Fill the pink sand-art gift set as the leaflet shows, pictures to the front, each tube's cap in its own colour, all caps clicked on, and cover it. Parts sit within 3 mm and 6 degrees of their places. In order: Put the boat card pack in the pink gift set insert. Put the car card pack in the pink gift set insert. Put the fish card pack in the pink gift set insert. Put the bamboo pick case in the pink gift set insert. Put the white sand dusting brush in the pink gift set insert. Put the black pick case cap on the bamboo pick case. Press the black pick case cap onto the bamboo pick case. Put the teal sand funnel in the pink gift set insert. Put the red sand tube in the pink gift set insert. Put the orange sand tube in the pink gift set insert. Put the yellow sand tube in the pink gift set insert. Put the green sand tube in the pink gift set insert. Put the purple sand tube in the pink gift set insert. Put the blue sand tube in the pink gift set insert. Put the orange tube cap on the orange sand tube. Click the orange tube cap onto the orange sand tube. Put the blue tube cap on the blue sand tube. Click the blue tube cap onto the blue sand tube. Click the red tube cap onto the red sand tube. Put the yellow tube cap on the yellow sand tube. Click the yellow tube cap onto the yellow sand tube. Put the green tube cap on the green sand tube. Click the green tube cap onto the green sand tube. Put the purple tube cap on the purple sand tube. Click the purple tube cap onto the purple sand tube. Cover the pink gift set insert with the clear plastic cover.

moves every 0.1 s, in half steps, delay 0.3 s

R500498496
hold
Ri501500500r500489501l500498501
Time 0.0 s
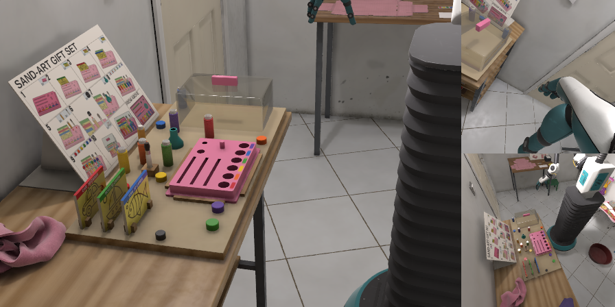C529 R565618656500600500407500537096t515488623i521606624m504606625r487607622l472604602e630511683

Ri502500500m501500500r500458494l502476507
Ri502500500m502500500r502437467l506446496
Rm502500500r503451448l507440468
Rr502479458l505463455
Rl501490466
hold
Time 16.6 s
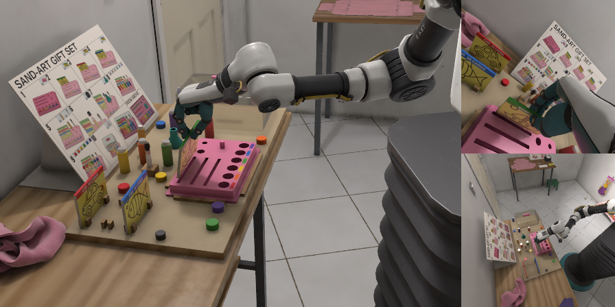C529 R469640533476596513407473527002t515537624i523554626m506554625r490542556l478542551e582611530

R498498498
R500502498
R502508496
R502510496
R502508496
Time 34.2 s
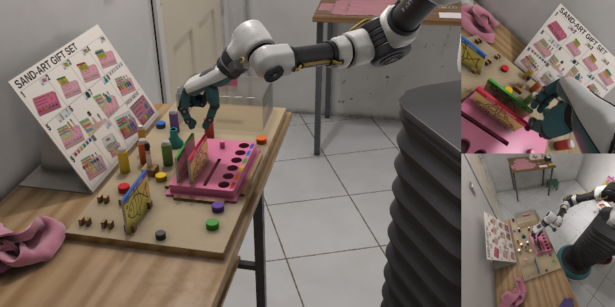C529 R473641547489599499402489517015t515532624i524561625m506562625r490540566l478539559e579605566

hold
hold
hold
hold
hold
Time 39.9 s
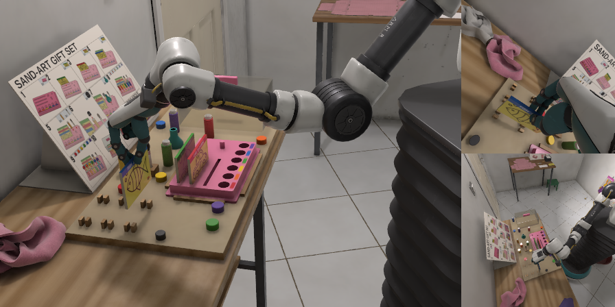C529 R443635499499600501404499528002t515539624i524555625m506555625r490540560l479539554e543614497

R593472562508500512500r500501499l500501499
R595488564510500512500
R595502564510502512500
R593518562508500512500r499502499l500501499
R583536556508500512500
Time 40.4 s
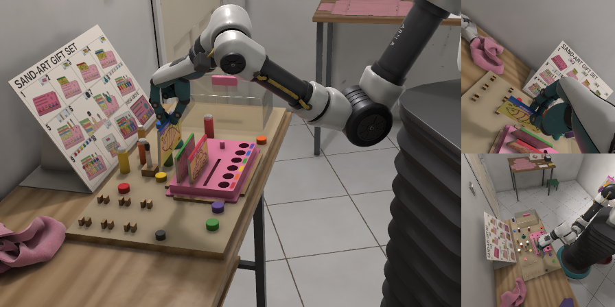C529 R464621514486599508405485528002t515539624i524555625m506555625r490541557l478541552e555623508

R565556542506500508500
R537572523504500504500
R514570506
R502558498
R498536496
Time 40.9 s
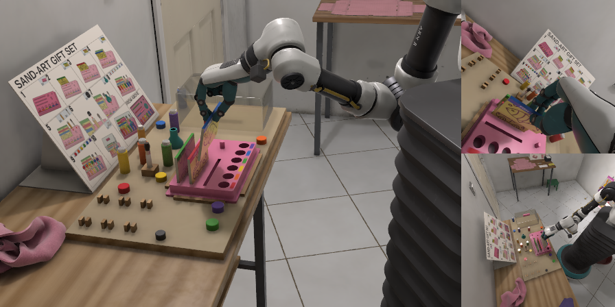C529 R483629528477596514407474527002t515539624i524555625m506555625r490543556l478542551e582628531

R498516498
R500502498
hold
hold
hold
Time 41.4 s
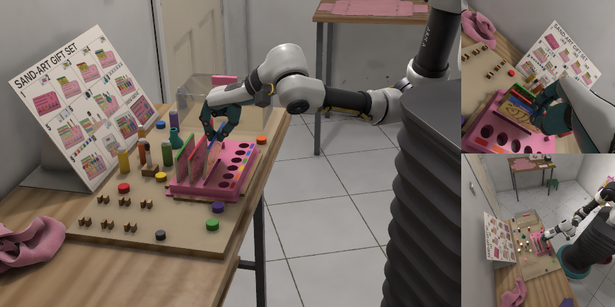C529 R483640529477596514407474527002t515539624i524555625m506555625r490543556l478542551e590628531

hold
R498498496
R496498496
hold
hold
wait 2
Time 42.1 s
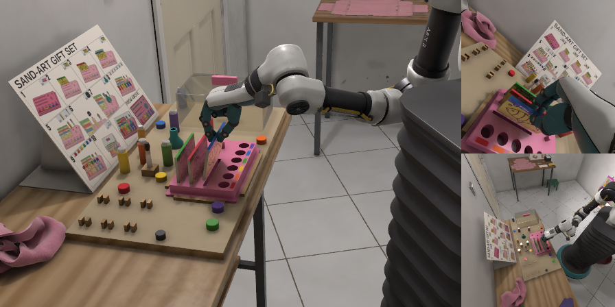C529 R483640529477596514407474527002t515539624i524555625m506555625r490543556l478542551e590628531

R502502496500500502500
R504506496
R506510496502498502500
R506508496502498504500
R506506496
R504502496
R502500498500498498500
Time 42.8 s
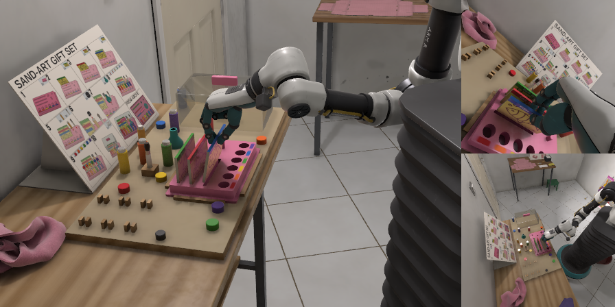C529 R484642528476596514408473526002t515539624i524555625m506555625r490543556l478542551e592629530

R498498498500498496500
R492496498498500492500
R488496498496500488500
R486496498496500484500
R484496500496500484500
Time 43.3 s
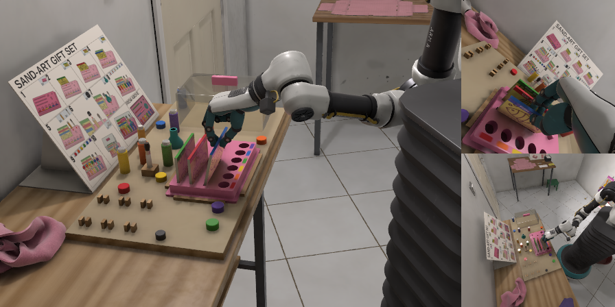C529 R484643528475596514407472525002t515539624i524555625m506555625r490543556l478542551e593629531

R484498500494500484500
R486498500494500484500
R486498502496500484500i498493497
R486498502494500486500
R492500502494500492500
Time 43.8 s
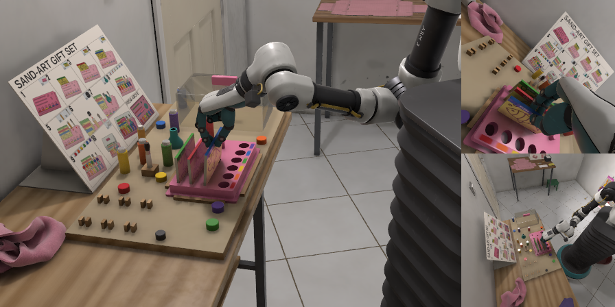C529 R481643528487599511405485526002t515539624i524555625m506555625r490543556l478542551e584628532

R498502504494500496500
R502506504494500500500
R504506504494500502500
R504508504494500502500
R502508502496500502500
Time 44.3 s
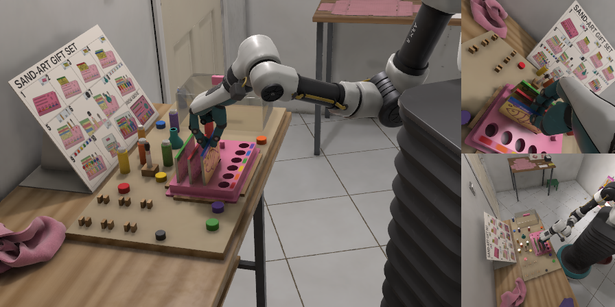C529 R479644529497600506404495526002t515539624i523555625m506555625r490543556l478542551e577626534

R502508502498500502500
R502510500
R500508500
R500506498
hold
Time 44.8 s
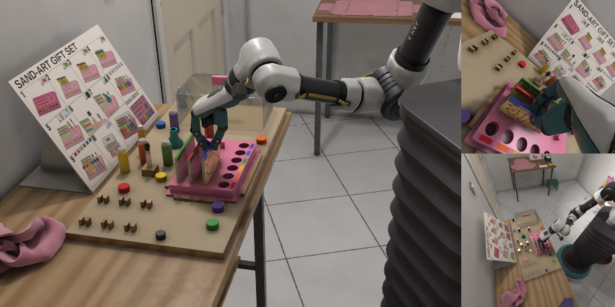C529 R479646530496600502404496527002t515539624i523555625m506555625r490543556l478542551e580625539

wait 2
Rt500506498i500497499m500497499
Rt500501500i500499500m500499500
Rt500498500i500502500m500502500
R500494498500502500500t500496500i500504500m500504500
R500478498t500496500i500505500m500505500
R496458502500500500500i500503500m500504500r500500501l500500501
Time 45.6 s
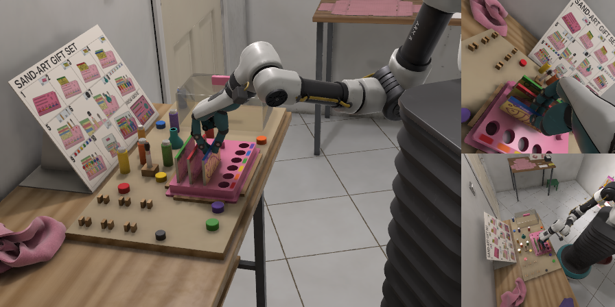C529 R480648531495600502404495527003t515538624i524555625m506555626r490543556l478542551e581625539

R480436518i500502500r500498504l500498504
R457426539500500498500t500495500i500505500m500505500r500499503l500499503
R435440558498500498500t500491500i500509500m500509500r500498506l501499504
R420466570498500496500i500508500r500500504
R412490578r500500504l501498504
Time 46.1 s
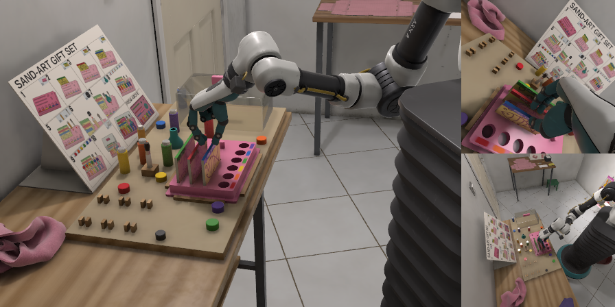C529 R478641532496600502404495527012t515533624i523560625m506561625r490542557l478541552e577623542

R410502578500500498500r500500502
R412514578r500500502l501499503
R414520576500502500500r500500502
R418528574500502498500l500500501
R422532568r500499501
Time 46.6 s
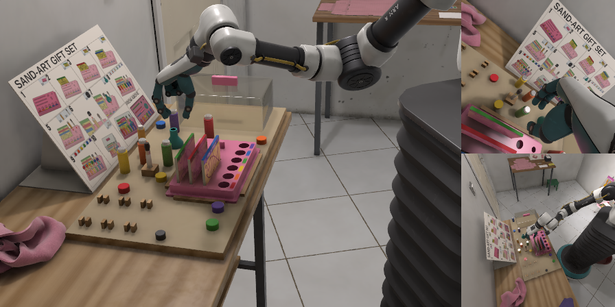C529 R459634550499600500404499527030t514525624i524569625m506570625r490541564l479539558e559611551

R441532553
R461528535
R482516518
hold
R502500498
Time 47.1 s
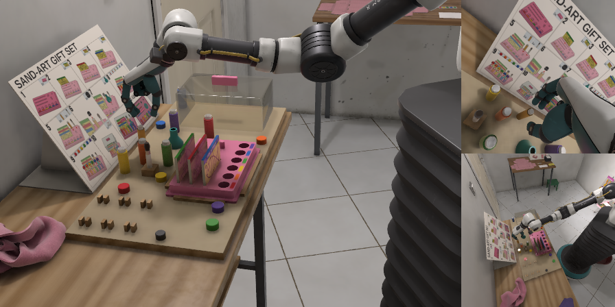C529 R439642567501600499404501528031t514524624i524570625m506570626r490540566l478539559e540602544

R502498496500500500500
hold
hold
R504508498
R504522498
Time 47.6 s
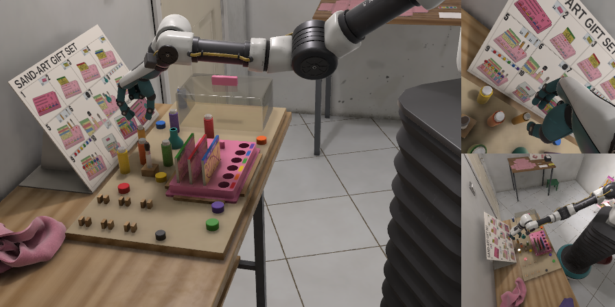C529 R436644570500600500404500528031t514524624i524570625m506570626r490540566l478539559e537600542

R504538496502498500500
R502542496t501503500i500497500m500497500
R504540498t501505499i500499500m500497499r500500499
R504530498500500502500t500505500i500497500m500495500r500501500
R504516498t500504500i500496500m500495500
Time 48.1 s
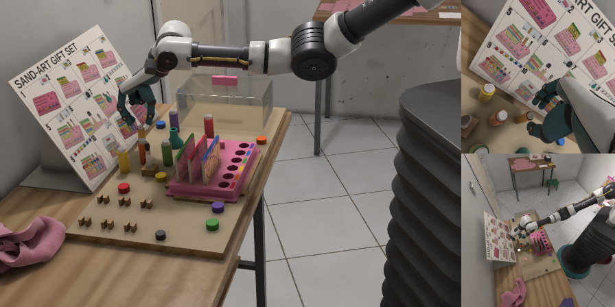C529 R436649570500600500404501527031t514524624i524570625m506570626r490540566l478539559e537600541

Rt500503500i500496500m500496500
Rt500504500i500496500m500495500
R502494498500502500500i500496500m500495500r500499500
Rt500504500i500496500m500495500
Rt500499500i500495500m500499500
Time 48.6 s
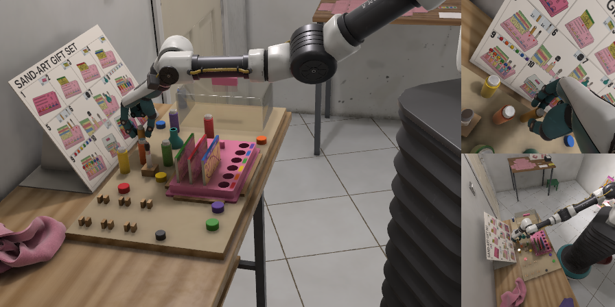C529 R436656570500600500404500527019t515530624i524564625m506563625r490541566l478539559e536601539

R504496498i500495500
Rt500501499i500499500m500499499
Rt501508498i500500499m500497498
Rt501512497i499499499m500495498r500500497l501501498
Rt501510498i499497499
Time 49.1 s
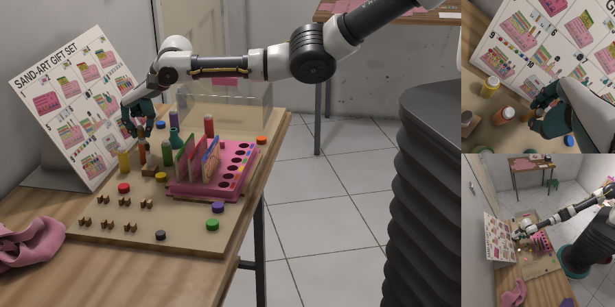C529 R436656570500600500404500528014t515531625i524559626m506560626r490540566l478539559e536601539

R506494500t500508498i499496499r500500497l501501497
Rr500500497
R506494500r500500497l500500498
Rr500500497l500500498
hold
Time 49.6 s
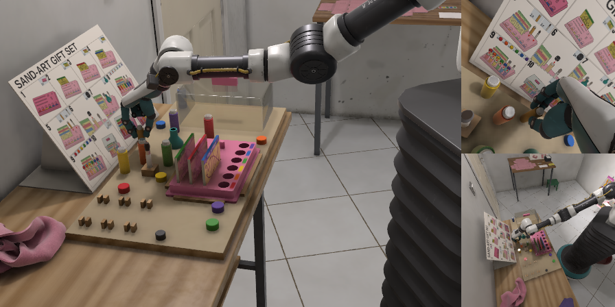C529 R436656570500600500404500528011t515534624i524560625m506559625r490540563l479540557e536601539

Rr500501497l500501498
R506488496t500508498l500501498
R512476494m500494498r500501498l500501498
R524464491502500504500t500509498i499495499r500501498l500501498
R544460483502500508500
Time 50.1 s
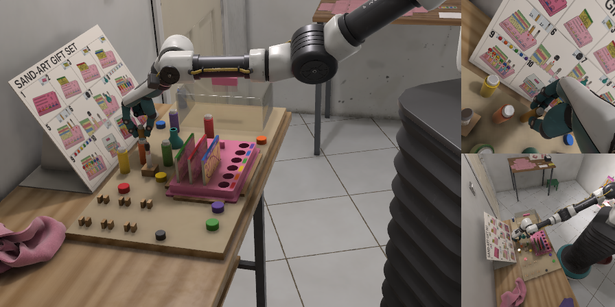C529 R436656570500600500404500528011t515533624i524560625m506559625r490540560l479540554e537601539

R561460477504500510500t500511497r500501499
R577462470504500512500i499495498r500502499
R589466464504498514500m499494497
R599474458504498514500
R603480456504500514500
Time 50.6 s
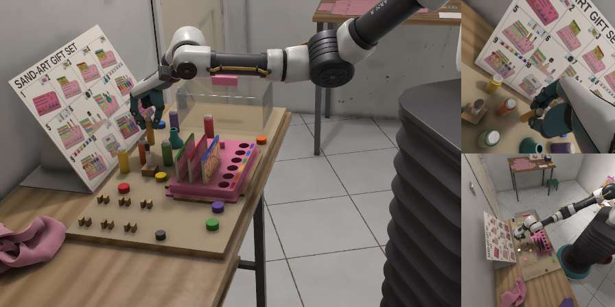C529 R444649567496600502404495528011t515533625i523559626m507559625r490541556l478542551e549608547

R599492458502500514500
R589504462502498512500
R565516471502498508500
R534524483
R512524490500500502500
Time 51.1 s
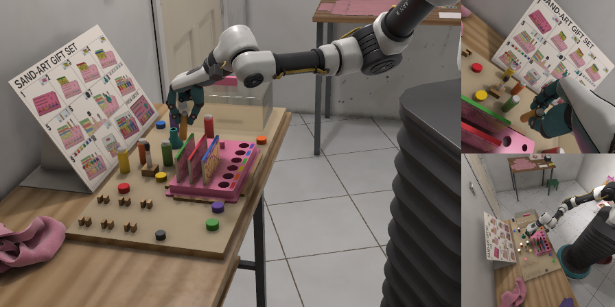C529 R464643559484599506405483527011t515533625i523559625m506558625r490543556l478542551e577608564

hold
R500502498
hold
hold
hold
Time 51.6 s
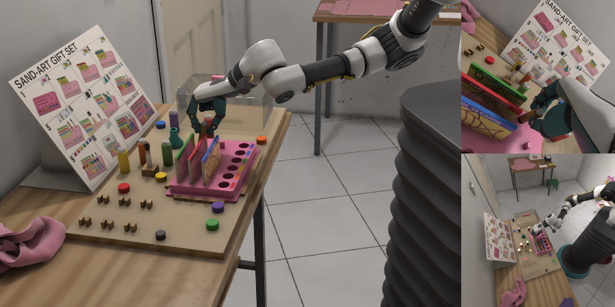C529 R475648554479597507406478526011t515533625i523559625m506558625r490543556l478542551e587608566

hold
R498498498
R496498496
hold
R498498498
hold
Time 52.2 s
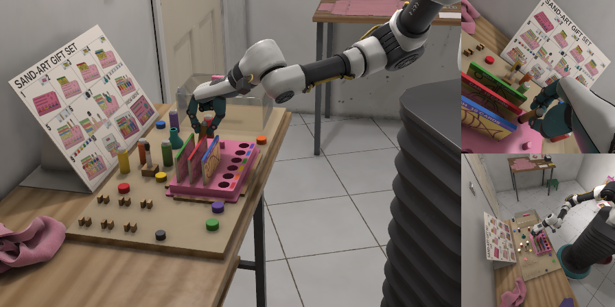C529 R475648554479597506406478526011t515533625i523559625m506558625r490543556l478542551e587608566

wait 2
R500500498496500498500
R500504498
R500504498496500498500
R502502496
R504500498
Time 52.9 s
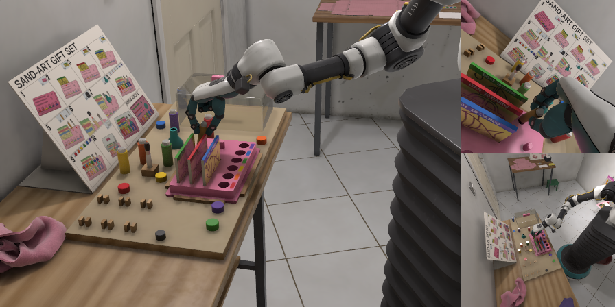C529 R475649554479598505406479527011t515533625i523559625m506558625r490543556l478542551e586608566

R504500498
R502500498
R500500496500500498500
R496500498498500492500
R490500502496500484500
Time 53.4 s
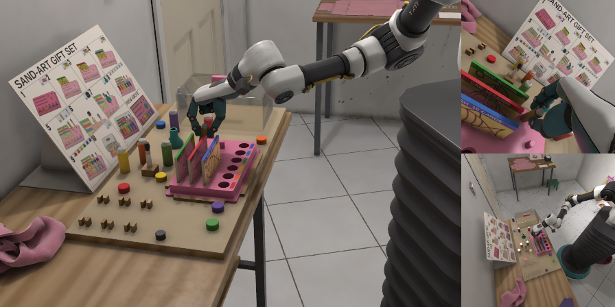C529 R476650554480598504406480527011t515533625i523559625m506558625r490543556l478542551e587608566

R486502502494500480500
R486502502494500480500
R488504502494500482500
R490504502496500484500
R492506500496500490500
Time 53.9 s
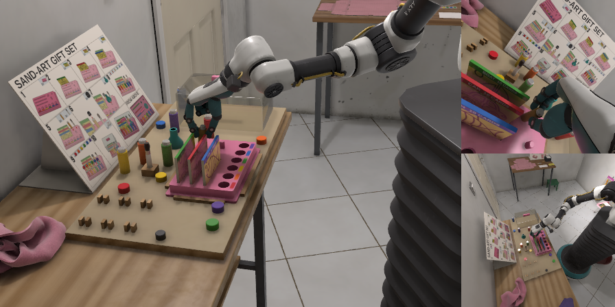C529 R474651555490600501404490527011t515533625i523559625m506558625r490543556l478542551e582608565

R496506498
R500508498500500498500
R502508496
R502506496
R500502498
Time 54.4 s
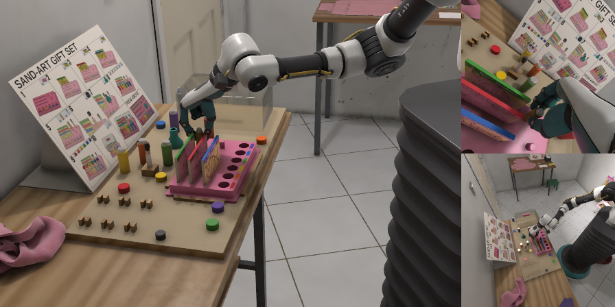C529 R472653555500600498404500527011t515533625i523559625m506558625r490543556l478542551e576609562

hold
hold
Rm500495498
Rt500505498i500498499m500498499
Rt500499500i500501500m500501500
Rt500498500i500502500m500502500
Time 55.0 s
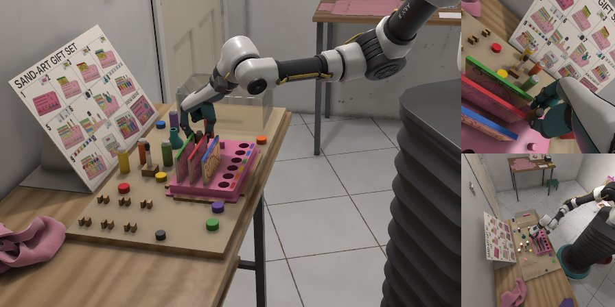C529 R472654555500600498404501527011t515533625i523559625m506558625r490543556l478542551e576611561

R502494498t500496500i500504500m500504500
R502482498t500494500i500507500m500507500r500498502l500499502
R500464498r500499504l501498503
R498438496t500498500r500497505l501498505
R492418494i500501500r500499506l500499503
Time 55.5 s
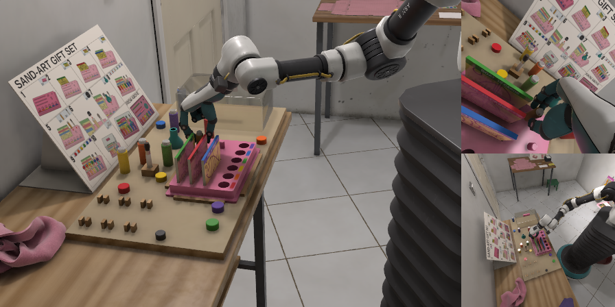C529 R473654555500600498404501527018t515530625i523562625m506562625r490543556l478542551e576611561

R468422487
R443438477502500500500r500501503l500500502
R421468466502500500500r500500502
R407492460r500500502
R405512458502500500500l500500502
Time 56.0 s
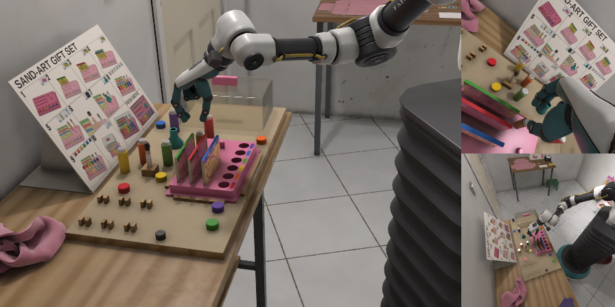C529 R469639554500600498404500528026t515526625i523567625m506567625r490540563l478539556e572605566

R413522462
R439524473
R464522483504500502500l501500501
R486514492
hold
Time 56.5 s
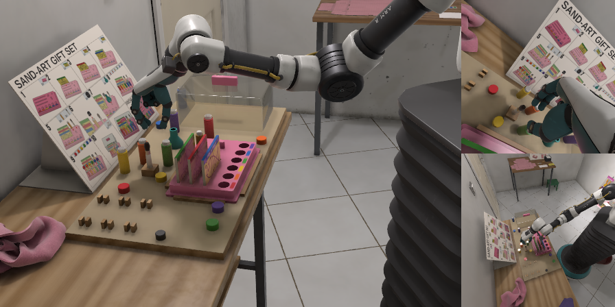C529 R448639546500600499404501527026t515526625i523567625m506567625r490541566l478539559e549612539

hold
R502496500500500500500
R502496498
hold
R504506498
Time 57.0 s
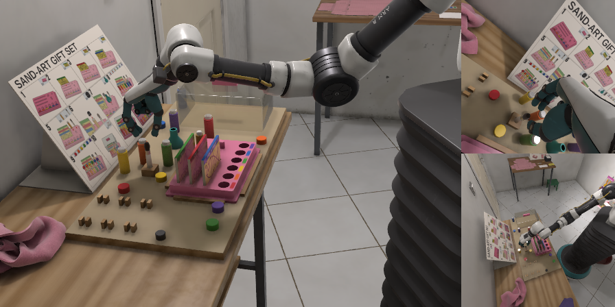C529 R443642544500600500404500527026t515526625i523567625m506567625r490541566l479539560e545612533

R504520498
R502538498
R502554496
R502556496t500503500i500499500m500499500
R502548498t501507498i500497499m500497499r500500499l500500499
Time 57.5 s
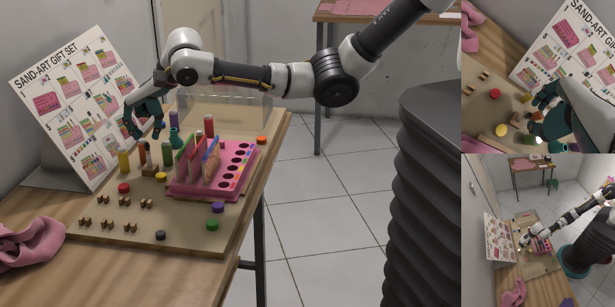C529 R443644544500600500404500527026t515526625i523567625m506567625r490541566l479539560e546612533

R502530500t500506500i500496500m500495500r499500500l500499500
Ri500496500
R504500498m500496501r500500501
Rt500504500i500496500m500495500
Rt500505500i500496500m500495500l500501500
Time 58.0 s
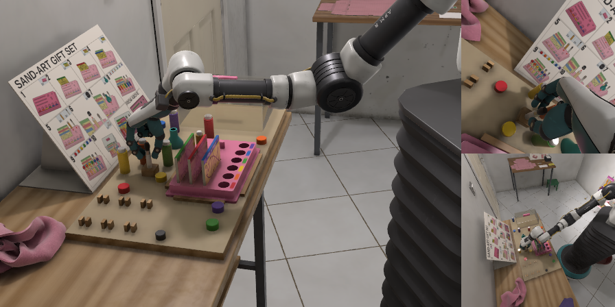C529 R443657543500600500404500527016t515532624i524564625m506563625r490540565l479539559e547614530

Rt500505500i500496500m500494500
Rt500505500i500496500m500495500
Rt500500499i500496500m500500499
Rt500500499i500495500
Rt500506498i500499499m500496498
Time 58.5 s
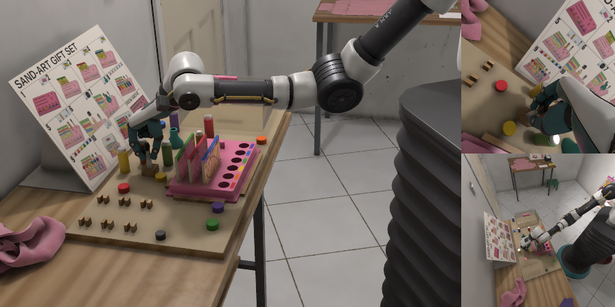C529 R443657543500600500404500527007t515536625i524559625m506557626r490541566l479539560e547614530

Rt501512497i499498498m500494498r500500498l500500498
Ri499499499r500500497l501500497
R504496500i499497499m500495498r500500497
Rt501509498i499496499m500494498r500500497l501501497
Rr500500497
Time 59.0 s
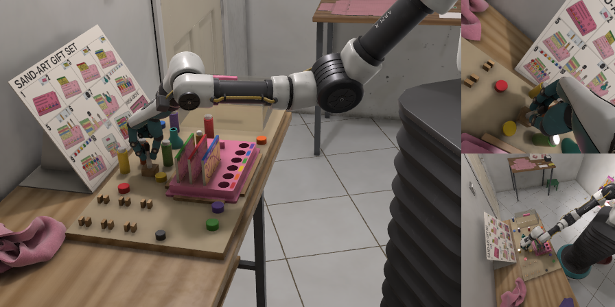C529 R443657543500600500404500527004t515538624i524557625m506556625r490541565l478539559e547614530

R504496498t500509497i499495498r500500497l500500498
Rr500500497l500500498
R502492498l500500498
R502476498t500510497r500501497l500501498
R502454498l500501498
